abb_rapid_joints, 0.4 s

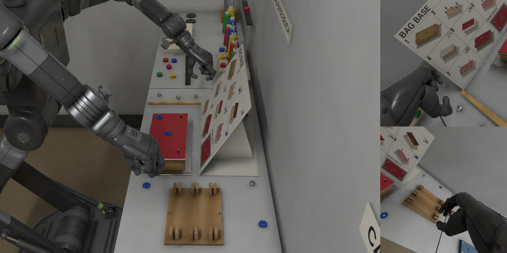R joints -14 143 -20 130 21 -12 118, 378 -369 193, 0 0 -100, 100 0 0, 18, tips 15 30 125, 24 63 125, 6 63 125, -10 40 66, -22 39 59. L joints 85 62 -103 104 60 -35 33, 510 254 89, 7 -3 -100, -91 42 -8, 21, tips 17 -22 107, 17 -72 108, 7 -44 74, -10 -41 66, -22 -39 60. Torso joints 313. Base. Camera 525 -1117 862, -4 81 -58, 100 3 -2
T_ROB_R: MoveAbsJ [-14.0,142.8,-20.0,130.2,20.5,-12.0,118.5], vmax, fine, tool0;
T_ROB_R: g_MoveTo 18.3;
T_ROB_R: Set_thumb [15.5,30.0,124.7];
T_ROB_R: Set_index [23.5,63.4,125.5];
T_ROB_R: Set_middle [6.4,63.2,125.2];
T_ROB_R: Set_ring [-9.7,40.1,66.0];
T_ROB_R: Set_little [-21.6,39.4,59.2];
T_ROB_L: MoveAbsJ [84.9,61.8,-102.9,104.2,59.8,-35.0,33.3], vmax, fine, tool0;
T_ROB_L: g_MoveTo 20.7;
T_ROB_L: Set_thumb [17.1,-21.9,106.9];
T_ROB_L: Set_index [16.7,-71.6,108.0];
T_ROB_L: Set_middle [6.5,-43.6,73.8];
T_ROB_L: Set_ring [-10.2,-40.6,66.3];
T_ROB_L: Set_little [-21.5,-38.8,59.5];
Set_torso [313.2];
Set_base [0.0,0.0,0.0];

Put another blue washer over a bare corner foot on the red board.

T_ROB_R: MoveAbsJ [-13.9,142.9,-20.0,130.2,20.6,-11.9,118.5], vmax, fine, tool0;
T_ROB_R: g_MoveTo 18.1;
T_ROB_R: Set_thumb [15.4,30.2,124.6];
T_ROB_R: Set_index [23.6,63.1,125.0];
T_ROB_R: Set_middle [6.4,62.8,125.2];
T_ROB_R: Set_ring [-9.8,40.1,66.1];
T_ROB_R: Set_little [-21.3,39.3,58.4];
T_ROB_L: MoveAbsJ [81.0,47.8,-103.5,76.1,73.7,-25.7,19.6], vmax, fine, tool0;
T_ROB_L: g_MoveTo 20.5;
T_ROB_L: Set_thumb [17.1,-22.0,106.9];
T_ROB_L: Set_index [16.7,-71.7,108.0];
T_ROB_L: Set_middle [6.5,-43.6,74.0];
T_ROB_L: Set_ring [-10.3,-40.7,66.4];
T_ROB_L: Set_little [-21.3,-38.6,59.7];
Set_base [0.0,-0.2,0.0];
